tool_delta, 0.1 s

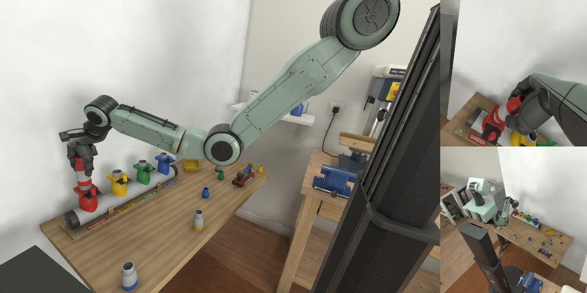R -424 388 621, -3 100 1, -82 -3 58, 27, tips 19 34 148, 31 82 150, 8 77 149, -13 51 67. Base. Camera 610, 4 38 92, 99 -10 0

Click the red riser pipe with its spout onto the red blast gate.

R500500509500500500485t503523492i498487496m499490496r500500500
